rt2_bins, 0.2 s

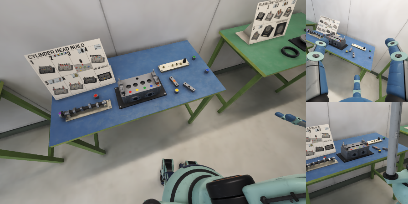R 267 -278 342, 72 69 -11, 64 -72 -28, 142, tips 0 -82 147, 71 41 147, -71 41 147. Base. Camera 32 216 736, 49 3 -87, 7 -100 0

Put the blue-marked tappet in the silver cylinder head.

0 128 128 128 128 128 128 0 128 128 128 128 128 128 128 128 128 154 125 141
